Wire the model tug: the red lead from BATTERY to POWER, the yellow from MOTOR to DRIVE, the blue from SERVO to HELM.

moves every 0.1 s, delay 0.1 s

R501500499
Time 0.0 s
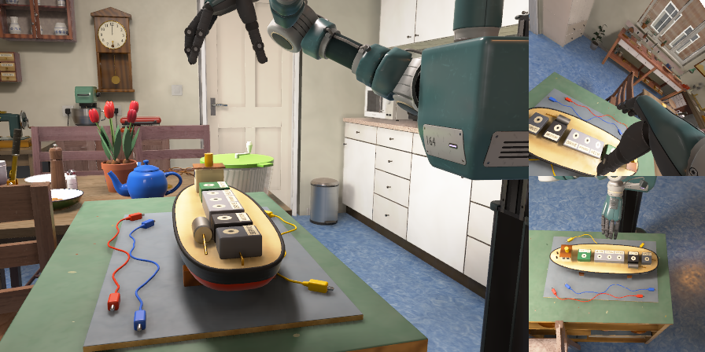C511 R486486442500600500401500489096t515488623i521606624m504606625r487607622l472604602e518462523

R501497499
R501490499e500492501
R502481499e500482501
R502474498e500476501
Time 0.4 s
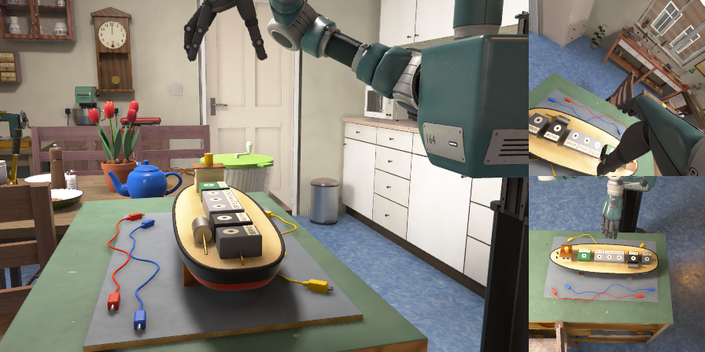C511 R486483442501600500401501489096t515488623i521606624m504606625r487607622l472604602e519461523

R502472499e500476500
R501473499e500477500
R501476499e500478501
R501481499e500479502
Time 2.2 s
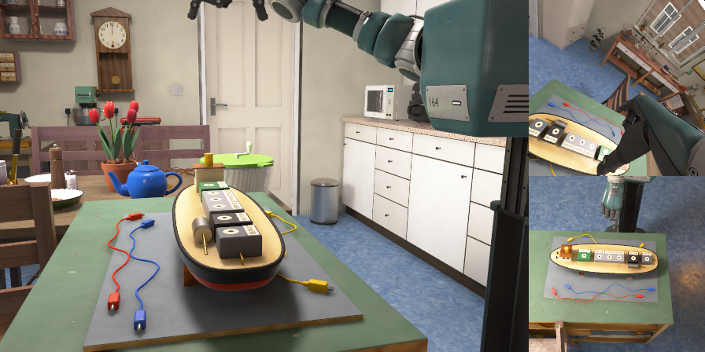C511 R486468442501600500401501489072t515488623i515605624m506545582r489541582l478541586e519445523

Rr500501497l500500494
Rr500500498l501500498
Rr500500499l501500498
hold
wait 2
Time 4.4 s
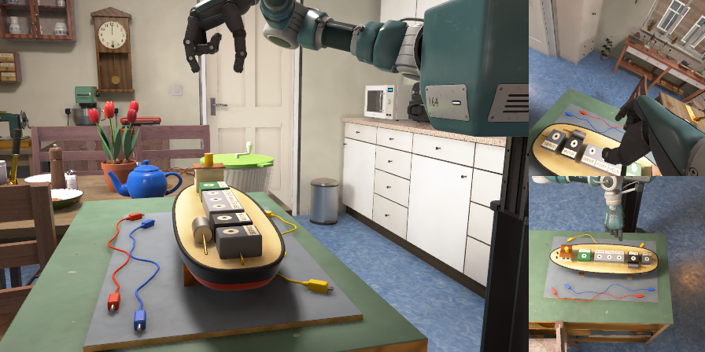C511 R480492433505597476401501484034t515511625i515576626m506544574r490540566l479539560e515462529

R490552482484497497500t500509500i500494500
R490551482485497498500t500510500
R490549483485498498500t500504499i500492498l500500499e503539505
R491542486487499499500t501517495i502480494m500500497r500500498l500500498e503532502
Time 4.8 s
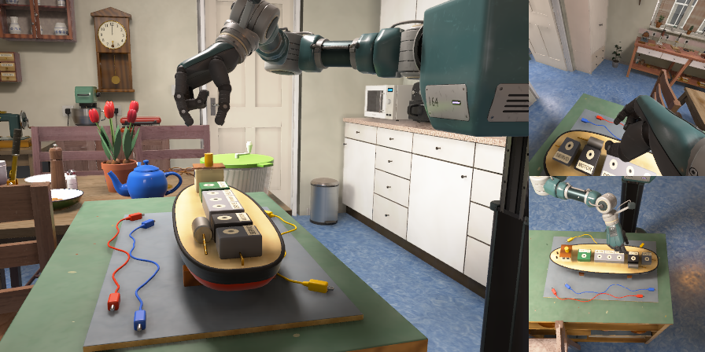C511 R476513425510589456402501479019t515522625i515568626m506544574r490540566l479539560e514480532

R493534489489499499500t500503500i500501500m499500500r501500500l500501500e503525501
R496524492493499499500t501509498i501495499m500500499r500500499l500500499e502519500
R498514495495499500500t499495502i498511503m500500502r500500501l500500501
R500505496
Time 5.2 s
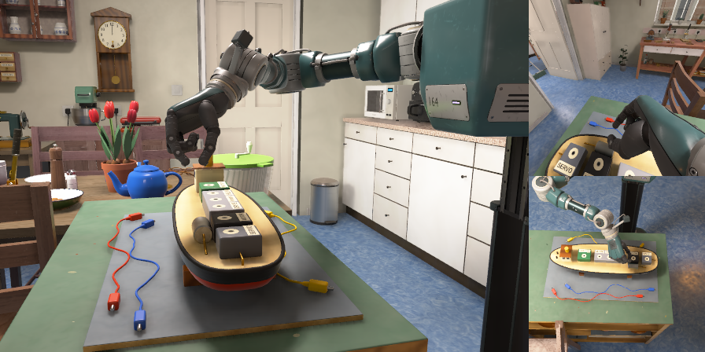C511 R473528420514581443403501477005t516531623i516560624m506544573r491540565l479539559e515490533

R500501498m500500501
hold
Rt500499500i500501500
hold
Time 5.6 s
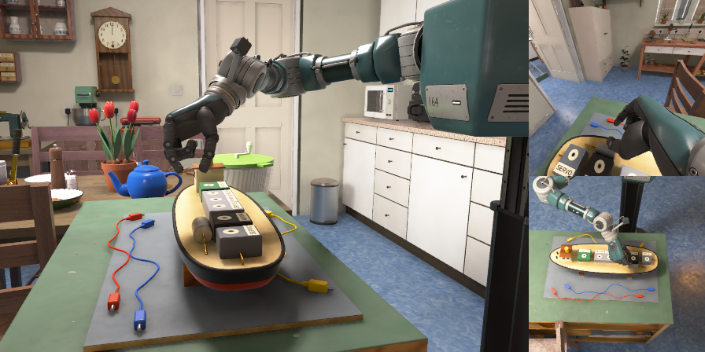C511 R472529419513580441403499477012t515528624i515566625m506544575r490540566l479539560e515492533

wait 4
R502500499
R503499498
hold
hold
hold
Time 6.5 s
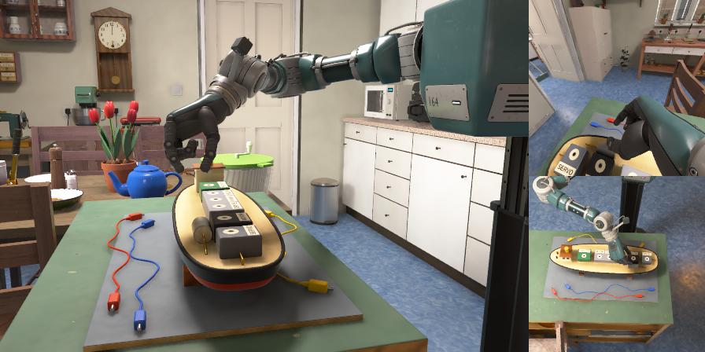C511 R473529419513580442403499477012t515527624i515566625m506544575r490540566l479539560e515492532

R498504497
R495509494
R488518488
R482525483
R476531478
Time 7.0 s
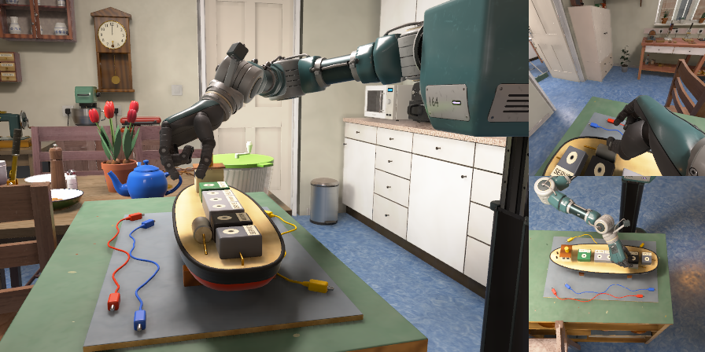C511 R470533417513580442403499477012t515527624i515566625m506544575r490540566l479539560e514494530

R473535475
R471537474500501500500e487515466
R471539474
R473538476
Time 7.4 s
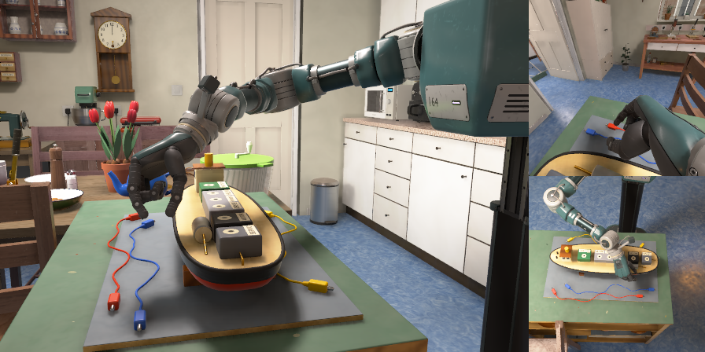C511 R459546408514580442403500477012t515527624i515566625m506544575r490540566l479539560e509501518

R477539479500500500500
R483535485
R489531490
R494521494
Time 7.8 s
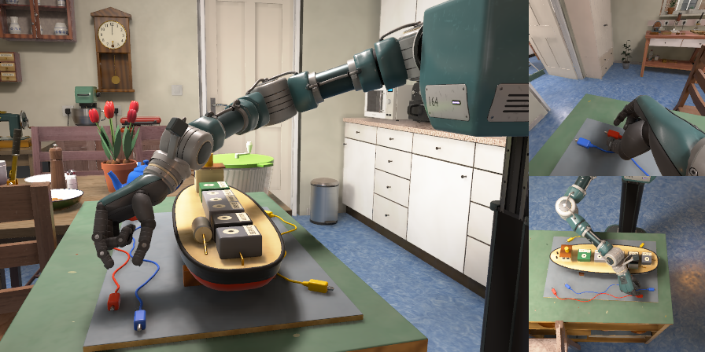C511 R449562399515580442403501477012t515527624i515566625m506544575r490540566l479539560e506508504

R498513497
R500505498
hold
hold
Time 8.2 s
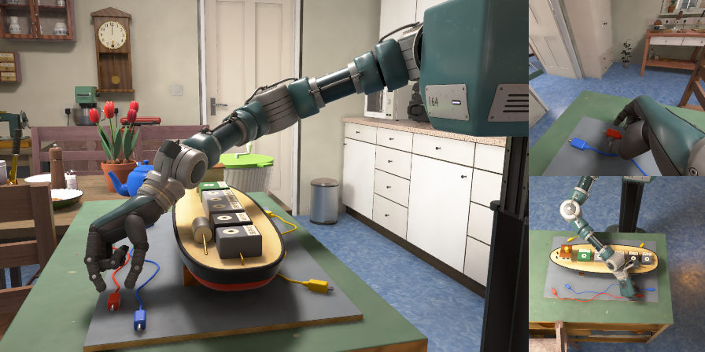C511 R447568398514580442403500477012t515527624i515566625m506544575r490540566l479539560e507511501

hold
hold
R500503499
R498507499500501500500
R498511498
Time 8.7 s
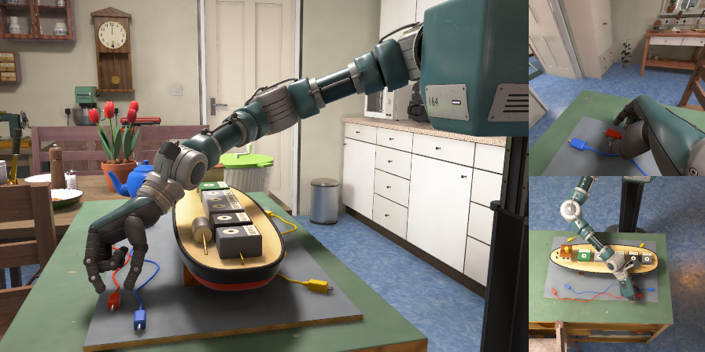C511 R447569398514580441403500477012t515527624i515566625m506544575r490540566l479539560e507511500

R499511498
R501510499e499501495
R502508500
hold
